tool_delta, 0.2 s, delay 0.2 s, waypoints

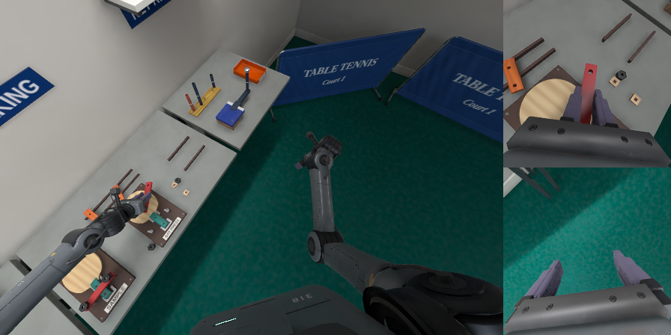R 269 768 334, -13 98 14, 81 2 58, 94. L -489 765 158, -3 78 63, 100 0 4, 23. Base. Camera 864, 0 93 36, 100 0 0

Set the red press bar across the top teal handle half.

R500500499 L461528462478500527477 B501500501
